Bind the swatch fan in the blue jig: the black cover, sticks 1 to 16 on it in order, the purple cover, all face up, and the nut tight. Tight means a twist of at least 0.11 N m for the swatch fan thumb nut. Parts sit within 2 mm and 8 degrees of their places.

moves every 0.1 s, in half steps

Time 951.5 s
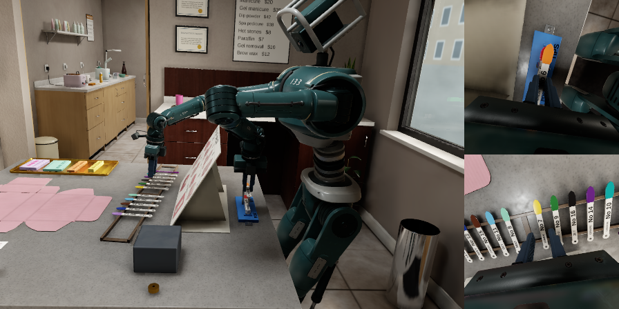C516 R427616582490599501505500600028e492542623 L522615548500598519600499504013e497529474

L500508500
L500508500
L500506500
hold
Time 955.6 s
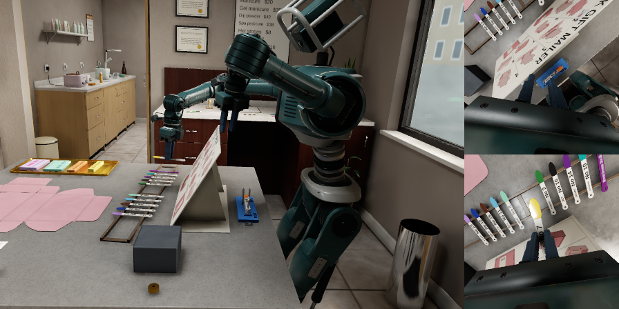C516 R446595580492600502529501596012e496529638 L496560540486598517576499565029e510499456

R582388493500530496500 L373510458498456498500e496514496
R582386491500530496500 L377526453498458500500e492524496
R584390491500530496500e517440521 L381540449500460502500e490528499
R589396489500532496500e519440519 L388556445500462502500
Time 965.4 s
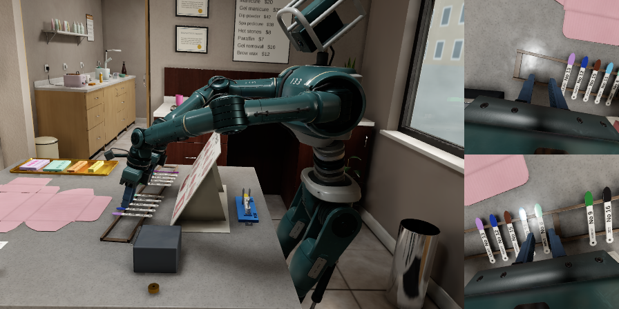C516 R426616562472596502506500600028e490532609 L427613500473596502506500600029e501533462

R500508500
R500516500
R500532500500500498500
R498544498
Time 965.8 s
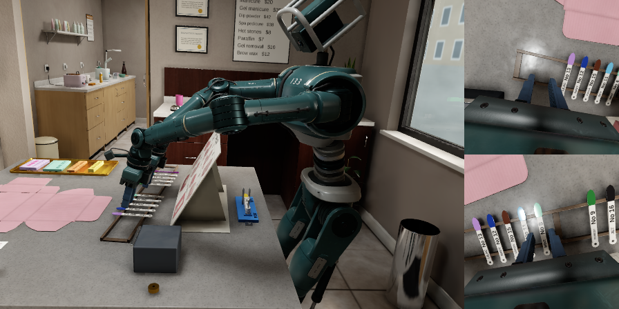C516 R426620562473596502506500600028e490535608 L427613500473596502506500600029e501533462

R500548498
R500544498
R500534500
R500522500
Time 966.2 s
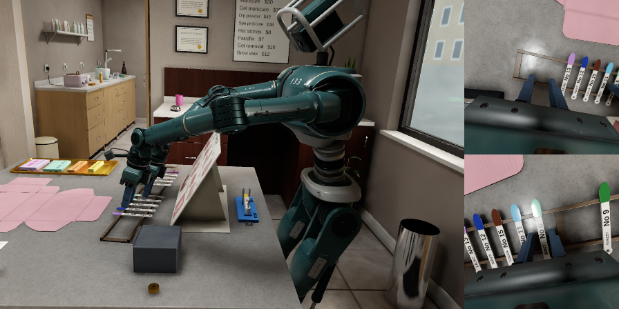C516 R426629561473596502506500600028e491542604 L427613500473596502506500600029e501533462

R498510500
R500504500500500500472
hold
hold
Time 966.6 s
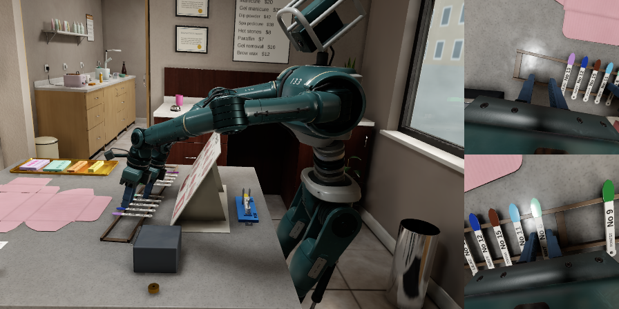C516 R426630561473596502506500600015e491543604 L427613500473596502506500600029e501533462

hold
hold
hold
R500498500
R500486500
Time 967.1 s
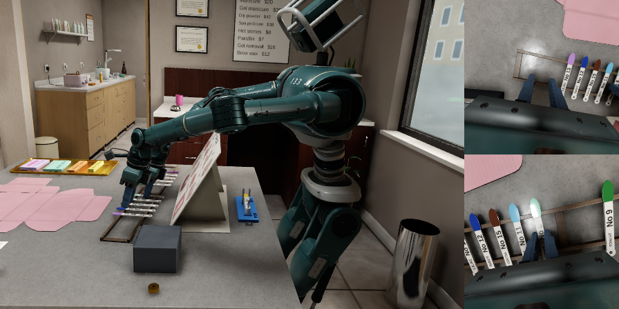C516 R426630561473596502506500600012e491543604 L427613500473596502506500600029e501533462

R502470500500502500500
R512442501500506498500
R528418502500510498500
R548400505500518496500
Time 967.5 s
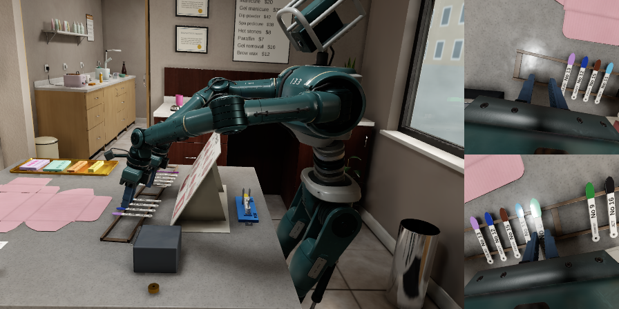C516 R430616561473596503511500599012e490533609 L427613500473596502506500600029e501533462

R566396506500526492500
R574394506500530492500
R576394505500530492500e514412535
R578394505498530492500e520414535
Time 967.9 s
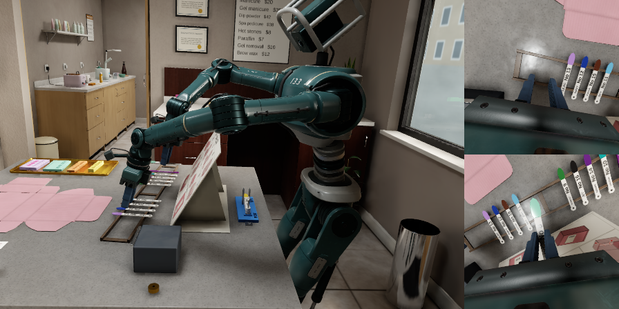C516 R445594562479598506531500595012e491515618 L427613500473596502506500600029e501533462

R578392505498532492500
R576394503498532492500
R576394503498530492500
R578396503498530492500
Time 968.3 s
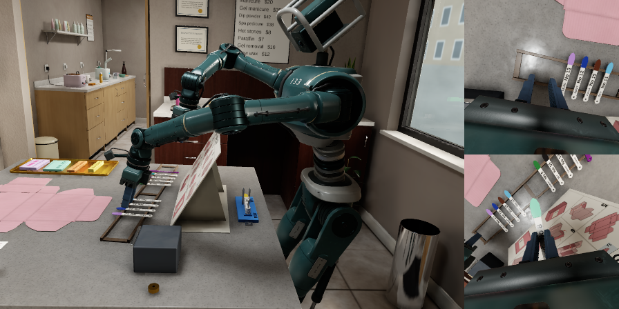C516 R461572563485599508550501586012e497500624 L427613500473596502506500600029e501533462

R582398503498532492500
R592410504498536494500e539436518
R606428504500538496500
R620454503500542498500
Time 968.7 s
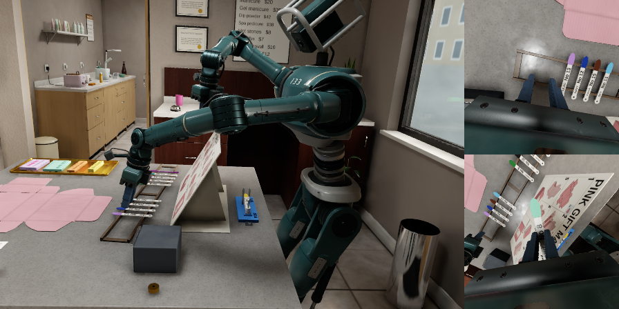C516 R478556563489599509568501573012e505487629 L427613500473596502506500600029e501533462

R626478500500544498500
R624510497502546500500e525460482
R616540491504546502500e515464457
R595574484506542502500e496480430
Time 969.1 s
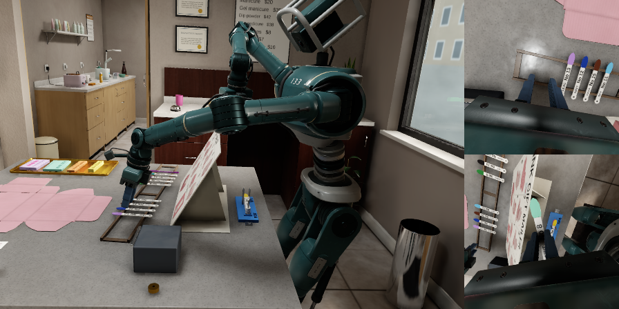C516 R506559562492599514590501545012e510479626 L427613500473596502506500600029e501533462

R571600480508538502500e478502409
R551614479508534502500e472520394
R541618478508532502500
R537618476508530502500
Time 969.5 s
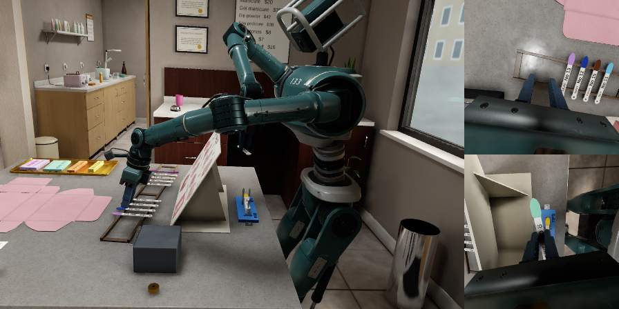C516 R516583557495597522598500522012e505482604 L427613500473596502506500600029e501533462

R535618476508528502500
R529610478506524502500e477576411
R523596483504520502500e469594446
R513570489502512502500e469588480
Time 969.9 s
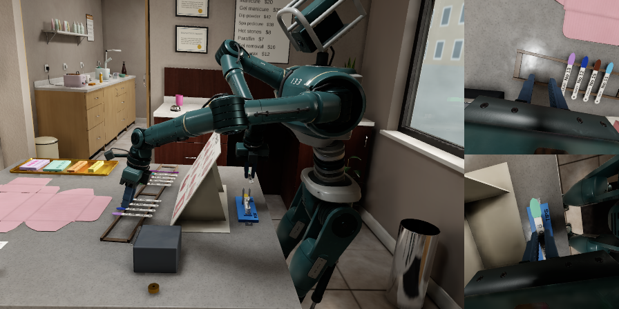C516 R522605553499596528600500505012e499498586 L427613500473596502506500600029e501533462

R504544496e476564501
R500520498e486536507
Re496512502
hold
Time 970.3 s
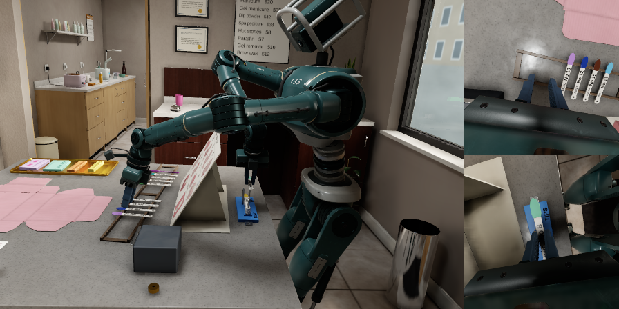C516 R522609552498596528600500505012e495507586 L427613500473596502506500600029e501533462

hold
R497504490
R495508480e494524498
R492510474e492536498
